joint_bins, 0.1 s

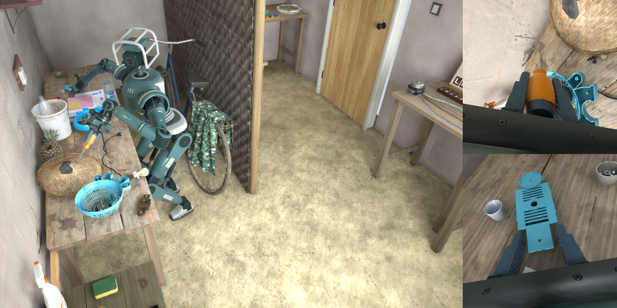R joints 72 84 -121 49 43 -19 -83, 312 -886 15, 27 -76 -59, -94 -33 0, 46. L joints 77 76 -47 131 67 -92 149, 446 332 308, 71 12 -69, -68 -14 -72, 30. Torso joints 255. Base. Camera 605 1932 1349, -42 -67 -62, -84 53 -1

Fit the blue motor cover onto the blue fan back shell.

128 128 128 128 128 128 128 97 128 128 128 128 128 128 128 0 128 128 128 128
